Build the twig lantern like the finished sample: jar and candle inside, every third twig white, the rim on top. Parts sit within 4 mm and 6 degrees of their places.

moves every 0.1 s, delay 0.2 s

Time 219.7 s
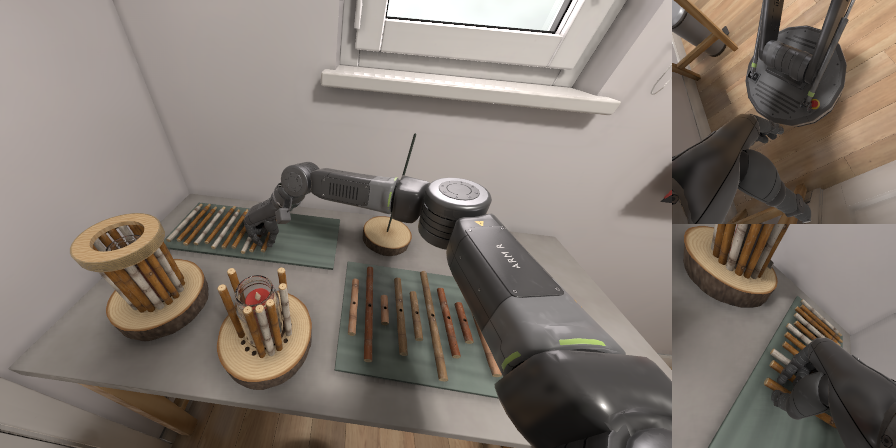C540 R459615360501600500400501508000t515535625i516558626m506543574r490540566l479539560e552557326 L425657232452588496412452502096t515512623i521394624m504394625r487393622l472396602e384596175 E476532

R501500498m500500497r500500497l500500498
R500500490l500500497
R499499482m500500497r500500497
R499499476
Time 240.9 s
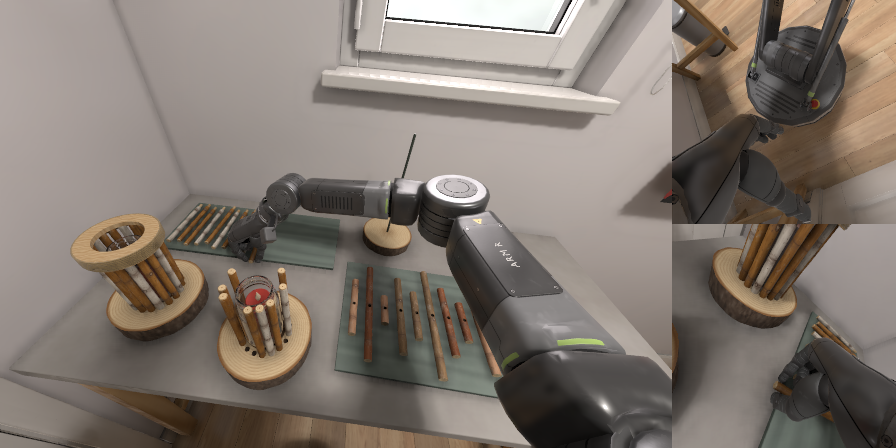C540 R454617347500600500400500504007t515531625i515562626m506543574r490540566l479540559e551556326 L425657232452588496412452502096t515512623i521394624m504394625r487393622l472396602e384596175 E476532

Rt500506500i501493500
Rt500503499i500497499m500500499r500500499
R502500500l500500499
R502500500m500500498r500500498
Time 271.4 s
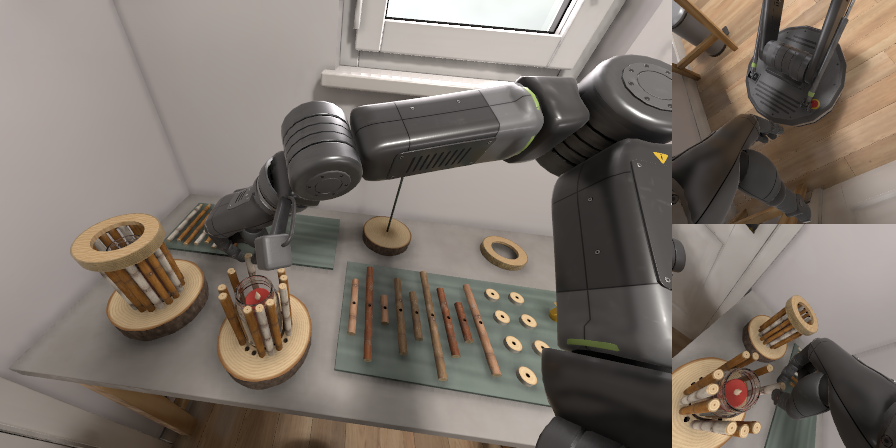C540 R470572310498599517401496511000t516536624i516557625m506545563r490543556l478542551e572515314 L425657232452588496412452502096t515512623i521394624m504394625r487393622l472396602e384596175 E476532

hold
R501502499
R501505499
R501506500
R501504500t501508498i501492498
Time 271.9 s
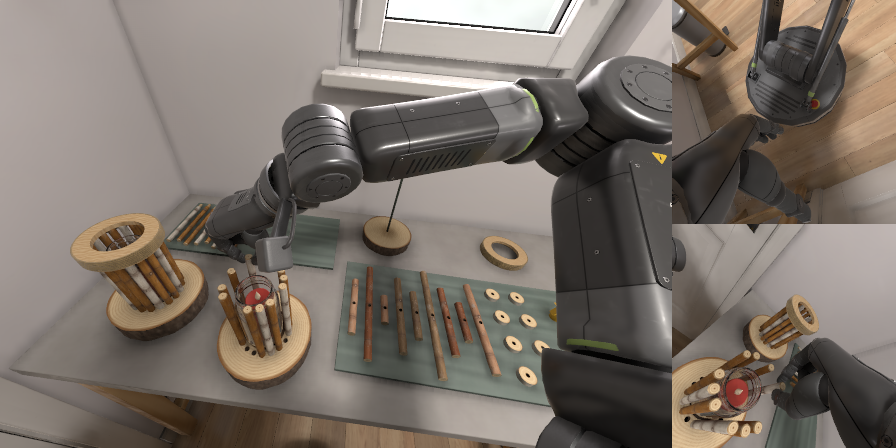C540 R470573310498599517401496511000t516536624i516557625m506545563r490543556l478542551e572516314 L425657232452588496412452502096t515512623i521394624m504394625r487393622l472396602e384596175 E476532

R501502500t500503499i500497499
Rt500499500i500501500
Rt500499500
Rt500498500i500502500
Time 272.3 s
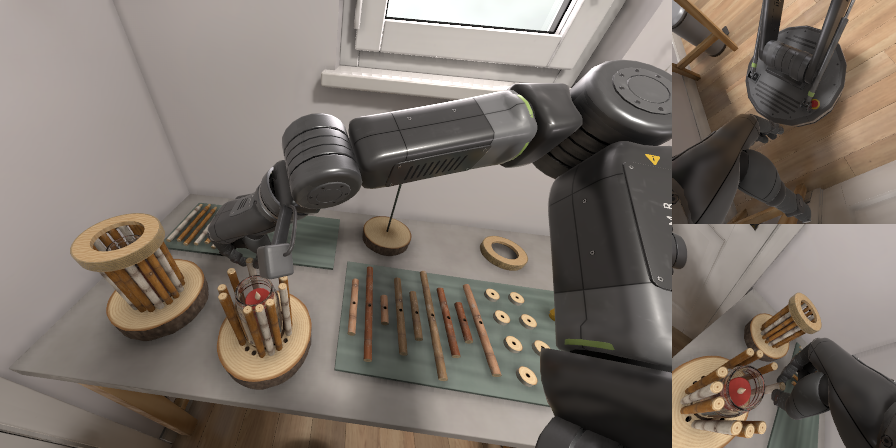C540 R470574310498599517401496511002t516535624i516558626m506545563r490543556l478542551e572516315 L425657232452588496412452502096t515512623i521394624m504394625r487393622l472396602e384596175 E476532

Rt500498500i500502500
hold
Ri499502500m500500502r500499502l500499501
R501498499t500499500i499502500m500499505r500498504l500499503
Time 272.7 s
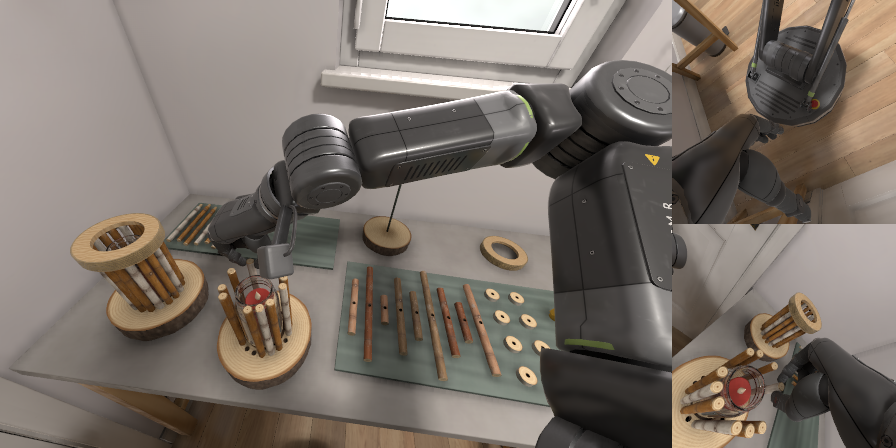C540 R470574310498599517401496511005t516532624i516560626m506545563r490543556l478542551e572516315 L425657232452588496412452502096t515512623i521394624m504394625r487393622l472396602e384596175 E476532

R501490499m500499504
R500481501m500499507r500499506l501498506
R496479508499500500500m500500504l500500503
R490483518498499499500m500501504r500500504l500500503
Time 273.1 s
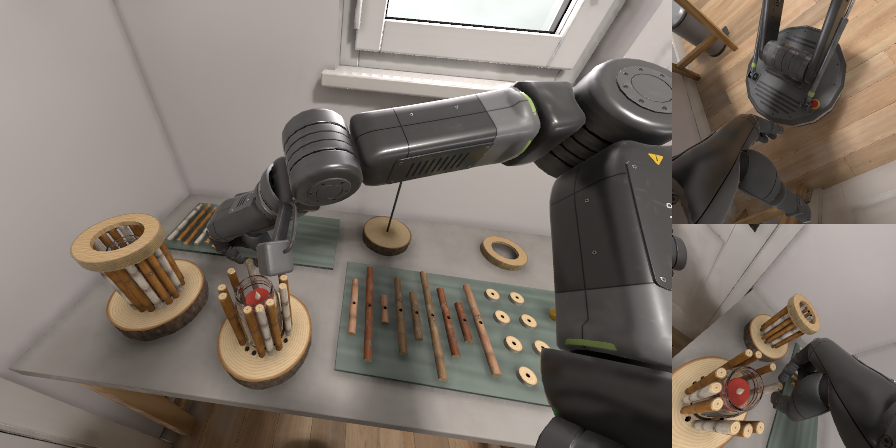C540 R470571310498599517401496511006t516532624i515563626m506543568r490541560l478540555e572515314 L425657232452588496412452502096t515512623i521394624m504394625r487393622l472396602e384596175 E476532

R483494532497499499500m500500502l500500502e484505507
R477503543497499500500m500500502r500500502l501499503e478512511
R475514547497499500500m500500502r500500502e475519514
R476523546496499500500t500499500m500500502e472524515
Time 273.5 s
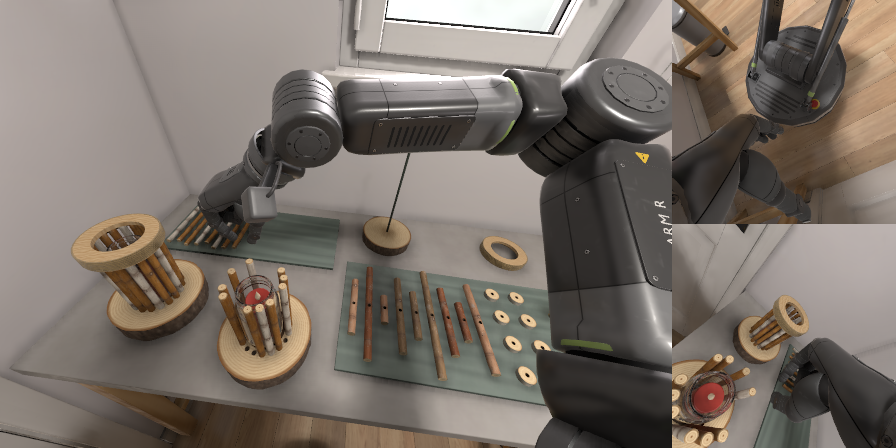C540 R464568321499599514401497510007t516532624i515563626m507543572r490541564l478539558e567517317 L425657232452588496412452502096t515512623i521394624m504394625r487393622l472396602e384596175 E476532

R478530543496499500500
R479534541497500500500
R479535539497500500500r500499500
R479535539497499500500
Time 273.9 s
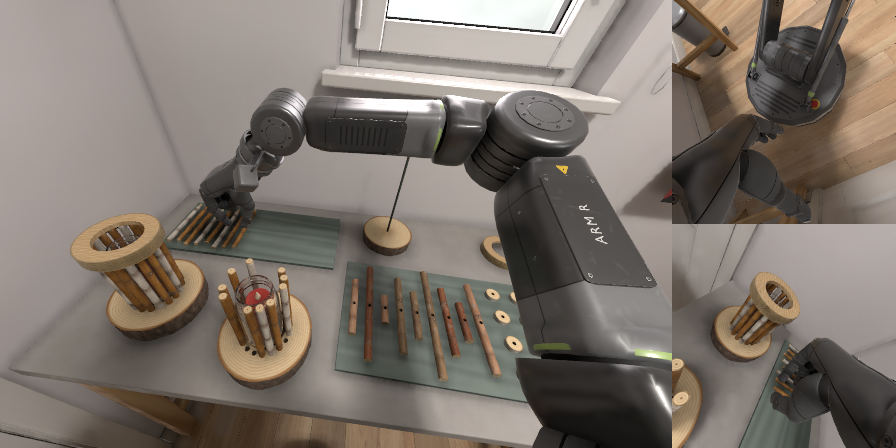C540 R454579339499600508400499509007t515531624i515563626m507543574r490541566l479539560e556528322 L425657232452588496412452502096t515512623i521394624m504394625r487393622l472396602e384596175 E476532

R479536539497499500500e465533506
R480536539497499500500e462532502
R481537537497499500500
R483537532
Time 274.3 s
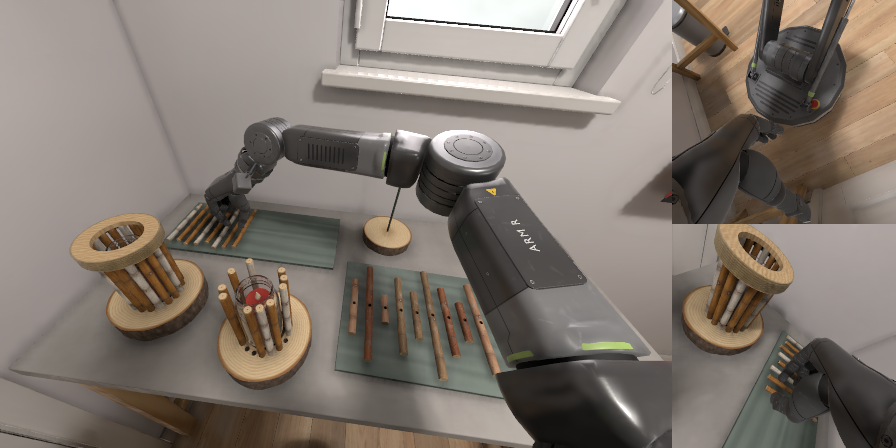C540 R445594354500600502400500508007t515531624i515563626m507543574r490540566l479539560e541541324 L426657232452588496412452502096t515512623i521394624m504394625r487393622l472396602e384596175 E476532

R490535521499500500500
R496528510
R500516503
hold
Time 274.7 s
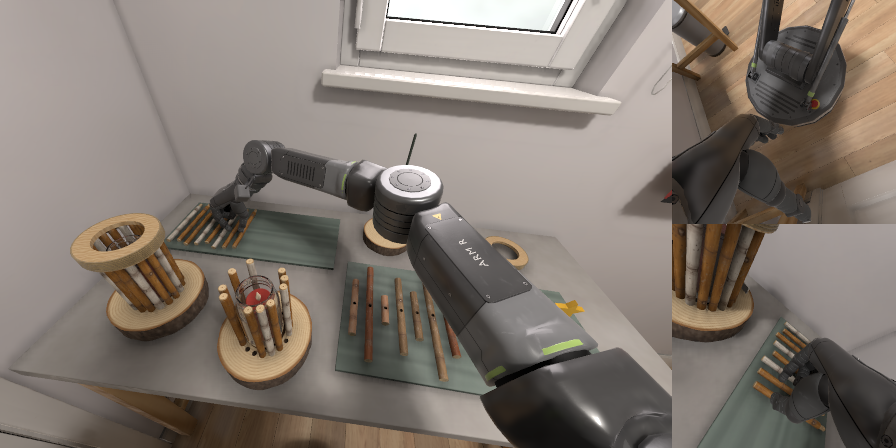C540 R441607363501600499400501507007t515531624i515563626m507543574r490540566l479539560e531552323 L426657232452588496412452502096t515512623i521394624m504394625r487393622l472396602e385595175 E476532

hold
hold
hold
R501506497
R502513494
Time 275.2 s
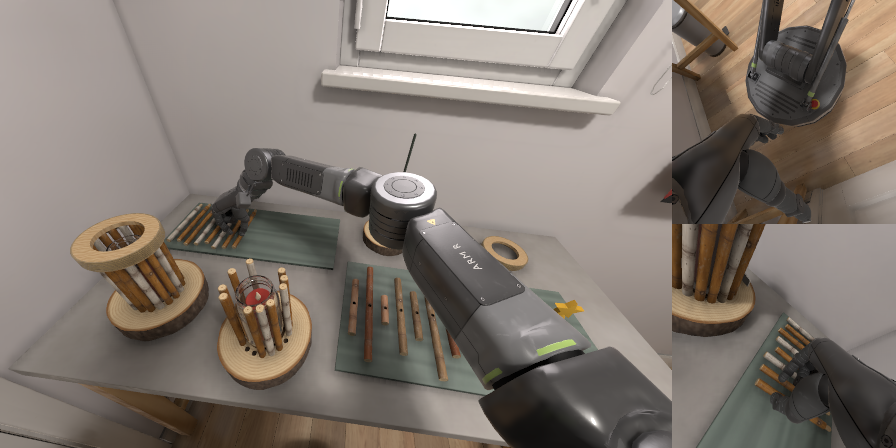C540 R440610364500600500400500507007t515531624i515563626m507543574r490540566l479539560e529555323 L426657232452588496412452502096t515512623i521394624m504394625r487393622l472396602e384596175 E476532

R503516494
R503511496
hold
hold
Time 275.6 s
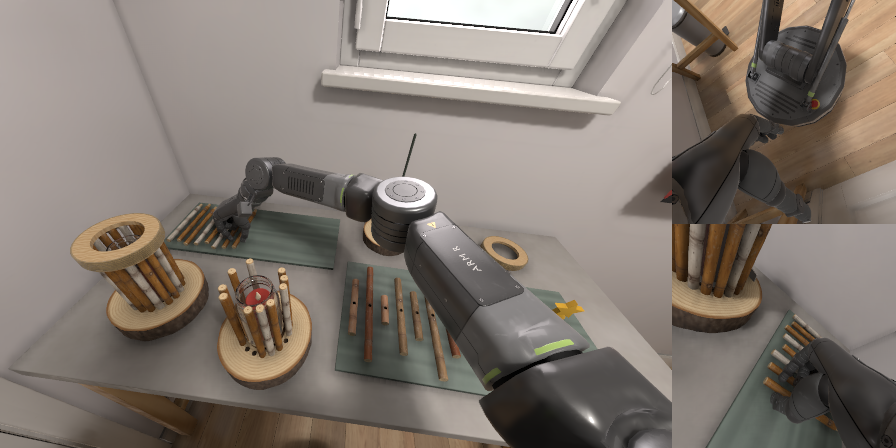C540 R441615362500600500400500507007t515531624i515563626m507543574r490540566l479539560e531557323 L426657232452588496412452502096t515512623i521394624m504394625r487393622l472396602e384596175 E476532

hold
Rt500504500i501495500
R502500500
Ri500494500
Rt499503500i500494500
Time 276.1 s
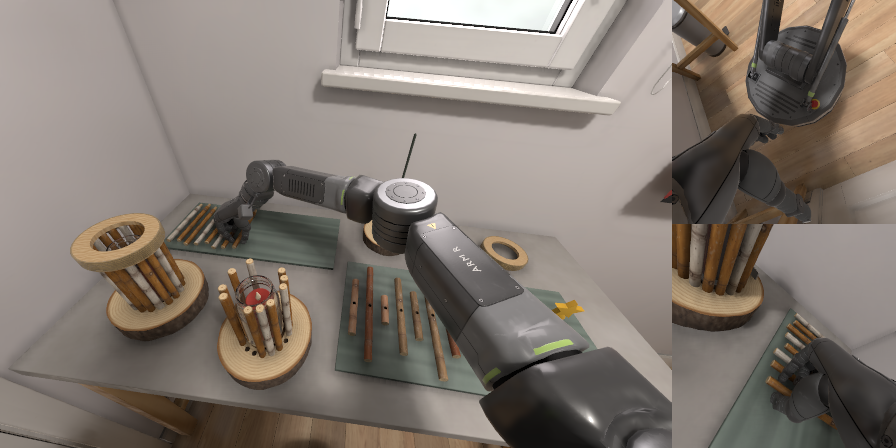C540 R441616362500600500400500507005t515532624i516561626m507543574r490540566l479539560e531557323 L426657232452588496412452502096t515512623i521394624m504394625r487393622l472396602e384596175 E476532

R501499499t499500500i500498499
Rt500503499i501496498m500500499r500501499l500500498
R500499495t501505499i501496498m500500497r500501498e501495500
R500499486t501506499i501495499r500500497l500500497
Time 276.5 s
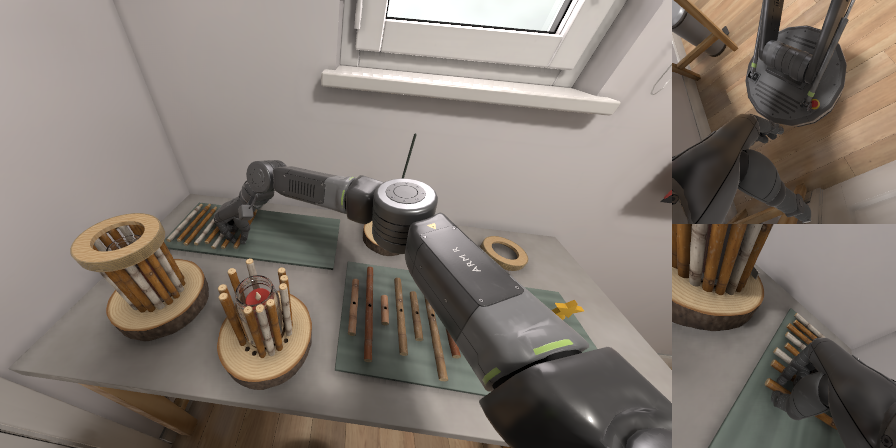C540 R441616362500600500400500507002t515533624i516557625m507543574r490540566l479539559e531557323 L426657232452588496412452502096t515512623i521394624m504394625r487393622l472396602e384596175 E476532

R500498478m500500497r500500497l500501498
R500499475
R500499480
R499499487
